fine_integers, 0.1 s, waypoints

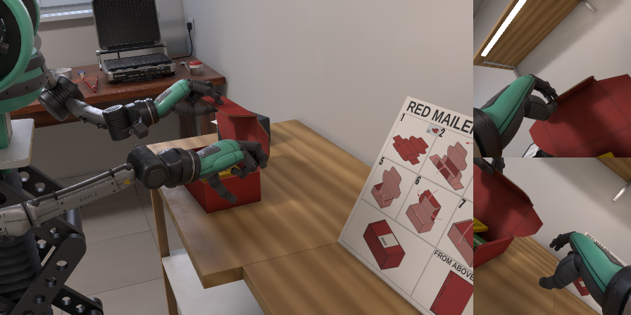R 452 -216 122, 59 18 -79, 76 23 62, 73, tips 15 3 124, 24 90 126, 6 91 125, -10 40 66, -21 39 60. L 467 38 202, 88 5 -46, -46 -3 -89, 3, tips 15 -44 122, 24 -62 125, 7 -62 126, -10 -43 56, -22 -42 51. Base. Camera 178 -1133 543, 25 90 -36, 95 -30 -8
45189,-21561,12212,15839,21303,7382,7258,1489,301,12434,2377,9050,12564,642,9067,12537,-959,4033,6575,-2149,3934,5960,46674,3810,20163,-15941,14978,-9087,304,1537,-4403,12164,2396,-6190,12524,700,-6225,12556,-1038,-4271,5588,-2182,-4191,5076,0,0,0

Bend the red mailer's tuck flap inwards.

46304,-21191,12153,15731,21357,7463,7277,1474,285,12438,2375,8997,12565,638,9011,12541,-959,4036,6588,-2140,3945,5926,46885,3895,19866,-16040,15004,-8980,816,1537,-3846,12214,2400,-6543,12522,702,-6522,12556,-1049,-4237,5681,-2111,-4109,5126,17,-32,-1
